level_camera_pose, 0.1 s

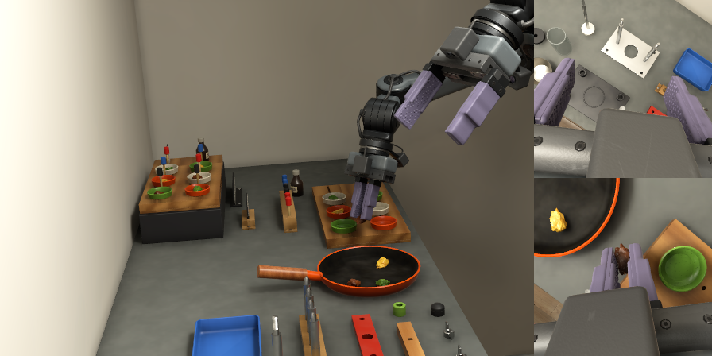R 154 591 1580, -28 90 -33, -76 0 65, 15. L 187 252 976, -63 71 -31, -44 0 90, 94. Base. Camera 673, -2 30 95, 100 7 0
R538648645472590467424500565015 L547563494437571469456500590094 B500500500

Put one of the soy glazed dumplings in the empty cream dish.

R542648657463590476446500584014 L547563494437571468456500590094
